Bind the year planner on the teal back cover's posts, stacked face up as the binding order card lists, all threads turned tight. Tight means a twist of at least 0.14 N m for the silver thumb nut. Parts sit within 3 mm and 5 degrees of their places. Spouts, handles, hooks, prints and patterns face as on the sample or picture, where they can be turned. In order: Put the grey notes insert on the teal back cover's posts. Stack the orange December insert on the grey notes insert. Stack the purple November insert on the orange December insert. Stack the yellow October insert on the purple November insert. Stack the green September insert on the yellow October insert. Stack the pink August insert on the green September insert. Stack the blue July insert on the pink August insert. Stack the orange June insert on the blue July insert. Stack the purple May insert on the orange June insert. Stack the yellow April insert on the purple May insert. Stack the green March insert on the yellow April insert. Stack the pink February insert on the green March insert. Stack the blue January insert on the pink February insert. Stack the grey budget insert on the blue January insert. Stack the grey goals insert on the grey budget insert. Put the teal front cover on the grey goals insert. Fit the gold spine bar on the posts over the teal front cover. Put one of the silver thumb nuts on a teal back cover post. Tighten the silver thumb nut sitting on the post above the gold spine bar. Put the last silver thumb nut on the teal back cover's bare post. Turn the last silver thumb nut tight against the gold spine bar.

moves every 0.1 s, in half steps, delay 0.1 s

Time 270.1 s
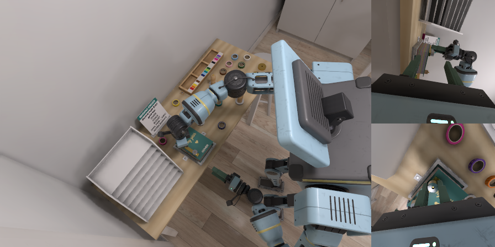C563 R470789367501600500473501596023e534723408 L507791333419500559500400499059e580786229

R497500500502612501500
R497500500502614501500
R499500502502614501500
R499500502502612501500
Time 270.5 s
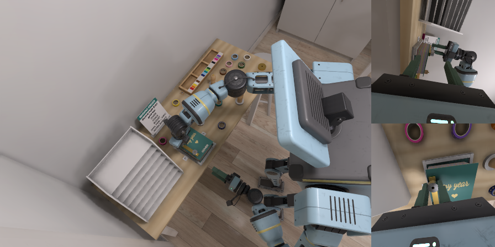C563 R470789367500600499562500578023e534722408 L507791333419500559500400499059e580786229

R499500502502612501500
R499500502502612501500
R499500502502612501500
R499500502502606501511
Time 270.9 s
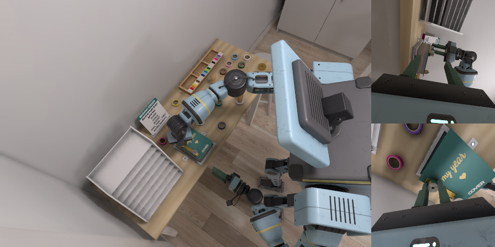C563 R470789367500600499600500507023e534722408 L507791333419500559500400499059e580786229

R499500502502568501500
hold
hold
hold
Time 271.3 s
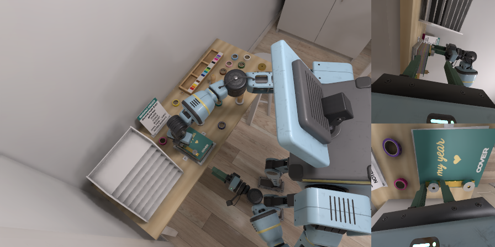C563 R470789367500600500590500457034e534722408 L507791333419500559500400499059e580786229

hold
R501500498500454500500
R500500500500408497500
R500500500501390498500
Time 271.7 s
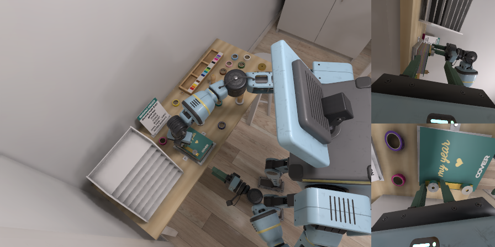C563 R470789367500600500598500479034e534722408 L507791333419500559500400499059e580786229

R500500500500388500500
R500500500500386500500
R502500501500386500500
R501500498501388498500
